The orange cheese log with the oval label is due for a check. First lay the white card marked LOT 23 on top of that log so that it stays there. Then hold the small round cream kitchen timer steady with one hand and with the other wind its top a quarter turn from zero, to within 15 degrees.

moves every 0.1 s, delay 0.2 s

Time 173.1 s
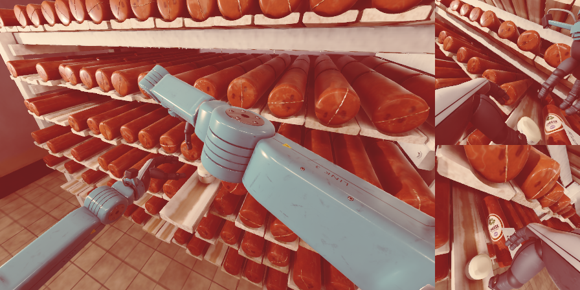C531 R486576369500600500597500524069t515505625i521588625m504589625e505536305 L465593362587524543544500410074t515498625i521409625m504409625e403590255

hold
hold
hold
hold
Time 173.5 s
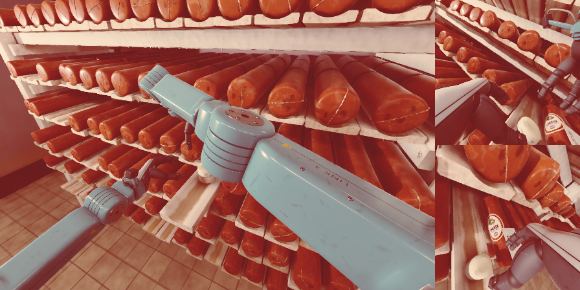C531 R486576369500600500597500524069t515505625i521588625m504589625e505536305 L465593362587524543544500410074t515498625i521409625m504409625e403590255

done
